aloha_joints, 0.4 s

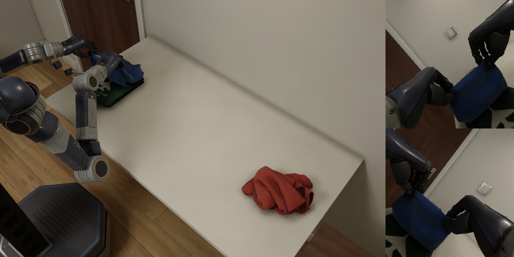R joints 52 29 -78 119 3 -51 26, 529 -72 965, 58 20 -79, 74 26 62, 2, tips 16 36 126, 20 54 126, 6 53 127, -13 47 122, -28 49 109. L joints 46 35 -82 119 -8 -58 43, 526 54 964, 59 -16 -79, -76 21 -61, 2, tips 15 -35 126, 22 -53 126, 4 -53 126, -13 -48 122, -28 -49 110. Torso joints 534. Base. Camera -150 -1008 1897, 50 39 -77, 62 -79 0
[0.807, 0.607, -1.437, 2.076, -0.139, -1.012, 0.744, 0.03, 0.015, -0.035, 0.126, 0.022, -0.053, 0.126, 0.004, -0.053, 0.126, -0.013, -0.048, 0.122, -0.028, -0.049, 0.110, 0.903, 0.508, -1.353, 2.077, 0.060, -0.897, 0.460, 0.02, 0.016, 0.036, 0.126, 0.020, 0.054, 0.126, 0.006, 0.053, 0.127, -0.013, 0.047, 0.122, -0.028, 0.049, 0.109, 0.534, 0.000, 0.000, 0.000]

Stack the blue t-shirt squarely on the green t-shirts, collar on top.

[0.966, 0.493, -1.611, 2.110, -0.243, -0.955, 0.729, 0.00, 0.020, -0.076, 0.106, 0.018, -0.028, 0.115, 0.005, -0.041, 0.120, -0.013, -0.047, 0.121, -0.028, -0.049, 0.110, 1.125, 0.379, -1.561, 2.115, 0.004, -0.831, 0.387, 0.00, 0.020, 0.077, 0.105, 0.019, 0.031, 0.116, 0.005, 0.039, 0.119, -0.013, 0.047, 0.121, -0.028, 0.048, 0.109, 0.534, 0.000, 0.000, 0.000]
